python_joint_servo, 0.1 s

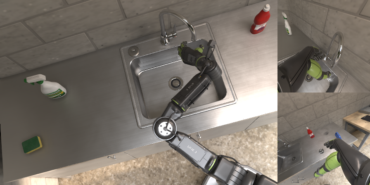R joints 91 39 -41 103 -88 87 -99, 447 -67 1299, -16 73 -66, 99 9 -13, 96, tips 15 -12 123, 21 106 124, 4 106 125, -13 107 122, -28 104 102. L joints -3 105 11 101 51 -81 141, 473 617 1185, 72 21 -66, 29 -96 1, 56, tips 15 -11 125, 21 -82 125, 4 -82 125, -12 -83 122, -28 -85 109. Torso joints 432. Camera -67 350 2363, 18 29 -94, 52 -84 -16
right.servo_j([1.591, 0.682, -0.712, 1.805, -1.534, 1.514, -1.736])
right.gripper.move(0.096)
right.move_thumb(0.015, -0.012, 0.123)
right.move_index(0.021, 0.106, 0.124)
right.move_middle(0.004, 0.106, 0.125)
right.move_ring(-0.013, 0.107, 0.122)
right.move_little(-0.028, 0.104, 0.102)
left.servo_j([-0.057, 1.840, 0.197, 1.771, 0.883, -1.406, 2.465])
left.gripper.move(0.056)
left.move_thumb(0.015, -0.011, 0.125)
left.move_index(0.021, -0.082, 0.125)
left.move_middle(0.004, -0.082, 0.125)
left.move_ring(-0.012, -0.083, 0.122)
left.move_little(-0.028, -0.085, 0.109)
torso.move(0.432)

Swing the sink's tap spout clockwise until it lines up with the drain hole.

right.servo_j([1.590, 0.682, -0.713, 1.803, -1.535, 1.514, -1.738])
left.servo_j([-0.200, 1.911, 0.251, 1.701, 0.920, -1.357, 2.532])
left.gripper.move(0.051)
left.move_thumb(0.015, -0.016, 0.125)
left.move_index(0.021, -0.080, 0.125)
left.move_middle(0.004, -0.081, 0.125)
left.move_ring(-0.012, -0.080, 0.122)
left.move_little(-0.028, -0.081, 0.109)
